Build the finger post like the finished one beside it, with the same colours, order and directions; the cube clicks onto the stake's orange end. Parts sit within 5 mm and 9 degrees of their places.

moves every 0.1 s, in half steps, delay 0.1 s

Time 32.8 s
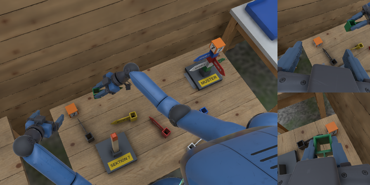C563 R456817405425563480474500597035e552769357 L415781362513564576599500483094e464784279

R500478500e500466500 L501478498e506470496
R500488500e500482500 L501488498e503484497
hold
hold
R506492489
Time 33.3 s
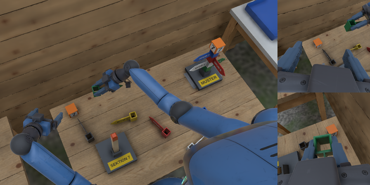C563 R456812405425563480474500597035e551762357 L415776361513564575599500483094e465778278

R511484472500498500500
R520474452500496500500
R526466435500494500500
R532460422500492500500
R534456416499490502500
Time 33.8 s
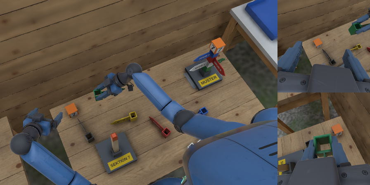C563 R460807396425563479472500596035e557771349 L415776362513564575599500483094e465778278

R533456412497488501500
R533456412498490499500
R532456414500490500500
R532458414500490500500
R534462410498490499500
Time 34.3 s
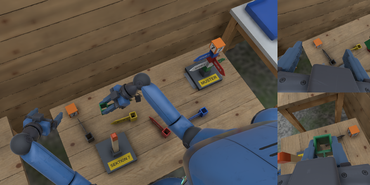C563 R469795373427563473464500593035e566781335 L415776362513564575599500483094e465778278

R534468408497490501500
R534484414499490502500
R531502424500490500500
R523510442
R514510463498496499500
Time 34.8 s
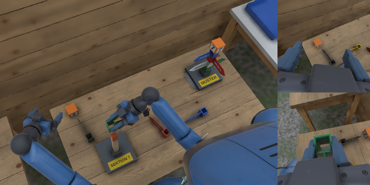C563 R478789350430563467457499590035e575786324 L415776361513564576599500483094e465778278

R507506484
hold
hold
R502510501
R503520499
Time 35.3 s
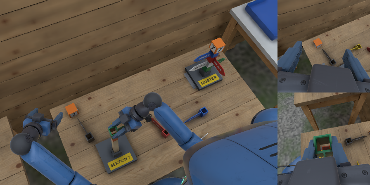C563 R480791345431563465455500589035e578788321 L415776362513564576599500483094e465778278

R503526499
R501530498
R500542500
R499556502
R500574500
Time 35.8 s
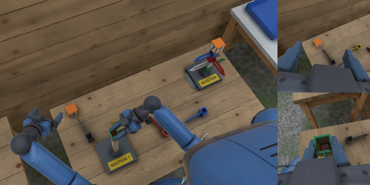C563 R481799345431563465455500589035e581788319 L415776361513564576599500483094e465778278

R500588500
R500594500
R502594501
R502594501
R502592501
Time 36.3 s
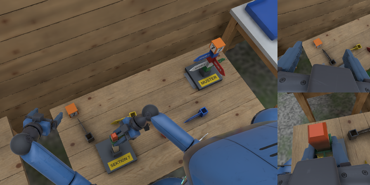C563 R481823345431563464455501589035e584789316 L415776361513564576599500483094e465778278

R500592500
R499588502
R502572501
R502554501
R502536501
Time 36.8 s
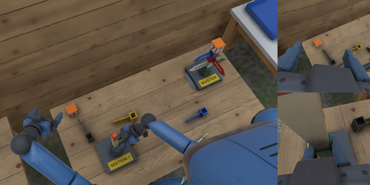C563 R480847345430562465455501589035e582788318 L415776362513564575599500483094e465778278

R502522501503500499527
R502512501
hold
R502498501500500500500
R500498500
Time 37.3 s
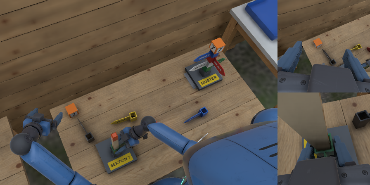C563 R481853345430563465455500589054e580788319 L415776361513564576599500483094e465778278

hold
hold
hold
R513488504
R525476512
R538468519 L502498501
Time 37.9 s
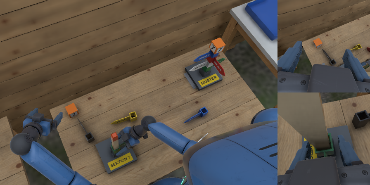C563 R481852346430563465455500589062e581788319 L415776361513564576599500483094e465778278

R542462520500504500500
R540470519500514500500
R532480519500524500500
R532488519500530500500
R535492522500536500500
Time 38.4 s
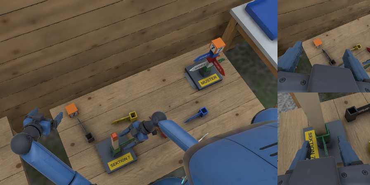C563 R492844351427563472464500593062e590790312 L415776362513564576599500483094e465778278

R537498521500538500500
R537502521500538500500
R540504519500540500500
R540504519500540500500
R541504517501538498500
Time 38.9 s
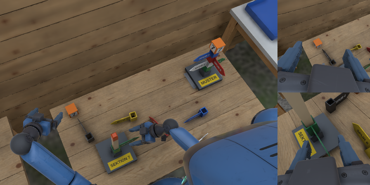C563 R502844357423563499499500600062e601789301 L415776362513564576599500483094e465778278

R541504517501538498500
R543506516500538500500
R543506516500538500500
R543506516501540498500
R546506515501540498500
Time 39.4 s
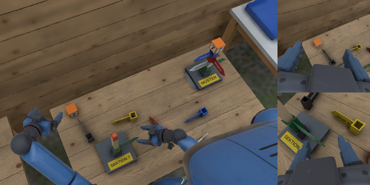C563 R513845362428564527535500594062e611787292 L415776362513564576599500483094e465778278

R546504515500540500500
R548506514498540499500
R548508514498538499500
R548508514500538500500
R548508514500540500500
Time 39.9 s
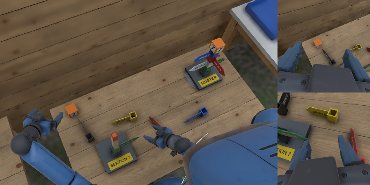C563 R526847366443565551566500575062e619785288 L415776362513564576599500483094e465778278

R548506514500540500500
R550506514500540500500
R550506514500540500500
R550506514500540500500
R549508512500540500500
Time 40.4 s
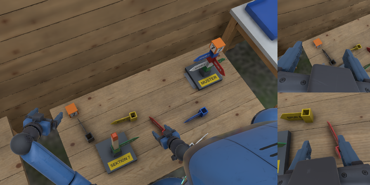C563 R539849369465565568589500546062e623783290 L415776362513564576599500483094e465778278

R549508512498540499500
R549508512498540499500
R549508510500540500500
R548506507500540500500
R546506507498538499500
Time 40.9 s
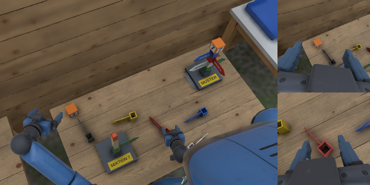C563 R553851373492565575599500510062e623784292 L415776362513564576599500483094e465778278

R546508507498538499500
R546508507500540500500
R546506507500540500500
R544506506498538499500
R545506504498538499500
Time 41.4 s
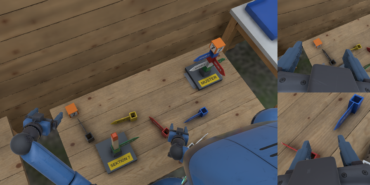C563 R566853375520566573596500473062e618786294 L415776362513564576599500483094e465778278

R545506504500538500500
R545506504500538500500
R545506504500538500500
R547508505498538499500
R541506505498530499500
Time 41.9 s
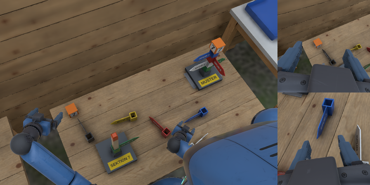C563 R578855376544566560580500441062e611788295 L415776362513564576599500483094e465778278

R533504502500520500500
R519502500500510500500
R506500500500504500500
hold
hold
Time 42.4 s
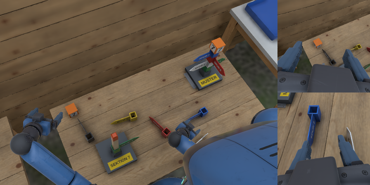C563 R585856377554567551569500428062e608788295 L415776362513564576599500483094e465778278

hold
B497505498
B493514495
B487523492
B483531490
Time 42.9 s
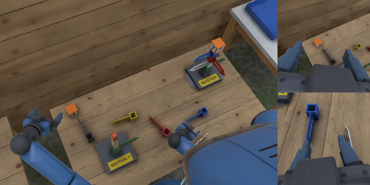C563 R584856374554567551568500427062e606788293 L415776361514565575598500482094e463778276

B481536489
B480538488
R498500499 B481536488
B483532488
B486525491
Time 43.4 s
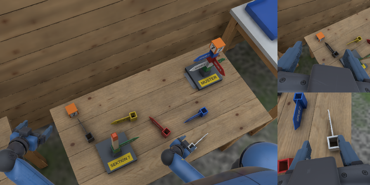C563 R577856353557567549565500424062e596788272 L406776346517564575598500478094e453778262

B490517494
B496508497
hold
hold
hold
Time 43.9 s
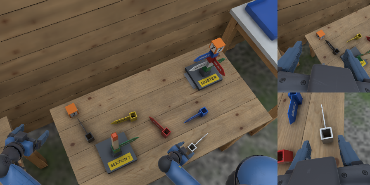C563 R575856346557567548564500423062e591788264 L404776343518564575597500476094e448778257

hold
hold
hold
hold
hold
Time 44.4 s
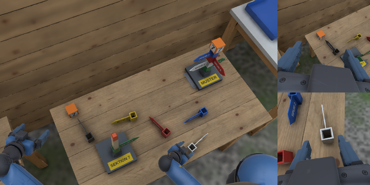C563 R575856347557567548564500423062e592788264 L404776343518564575597500476094e448778257

hold
R506512501
R510526500
R516538504
R522546510500498500500
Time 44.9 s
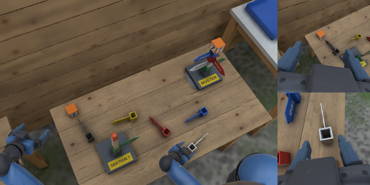C563 R576860347557567548564500423062e591788264 L404776343518564574597500476094e448778257

R529546516
R530542520500500502460
R526532521500500502460
R519522515500498500460
R509510506500498500460
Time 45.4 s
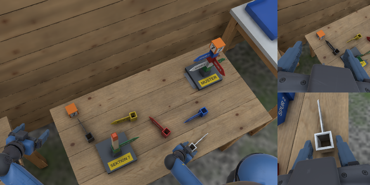C563 R583871352557567548565500424047e586789266 L404776343518564574597500476094e448778257

R502502500500500500460
R500500500
hold
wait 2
R500482500
R500466500
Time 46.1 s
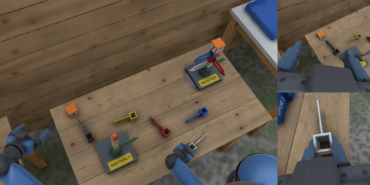C563 R584872352557567548565500424035e586789267 L404776343518564574597500476094e448778257

R498460501500494500500
R496460501500486500500
R486454505502476500500
R476450504502468499500
R466450506500464498500
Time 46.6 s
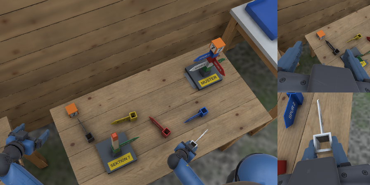C563 R582861353551567554572500431035e590788260 L404776343518564574597500476094e448778257

R459454506500462500500
R457456508500462500500
R455458507500462500500
R453458505500462500500
R451458504502462500500
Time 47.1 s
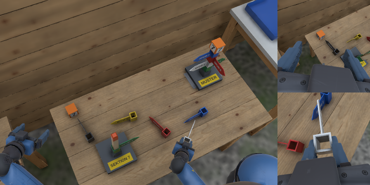C563 R571848355529567568592500461035e597785252 L404776343518564574597500476094e448778257

R451456506501462502500
R451456504500462502500
R450456504500462500500
R450456504500460500500
R448456501502460500500
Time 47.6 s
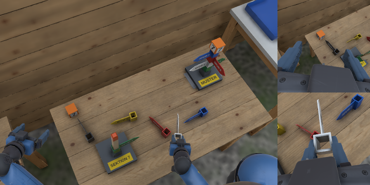C563 R558837356503567574600500496035e600783247 L404776343518564574597500476094e448778257

R448454501502462500500
R448454501500462500500
R446454503500460500500
R446454501500460500500
R447454499500462500500
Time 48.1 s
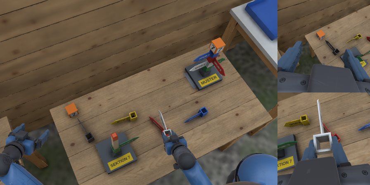C563 R543824356476567570595500532035e598783246 L404776343518564574597500476094e448778257

R447456499500462500500
R447456499500460500500
R447454499502460500500
R447454499502462500500
R447454497500462500500
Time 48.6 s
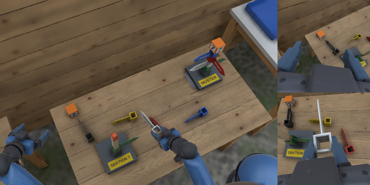C563 R528812356452567557577500564035e592786252 L404776343518564574597500476094e448778257

R447454497500462500500
R449456498500462502500
R449456498500460502500
R450458496500460500500
R452460494500462500500
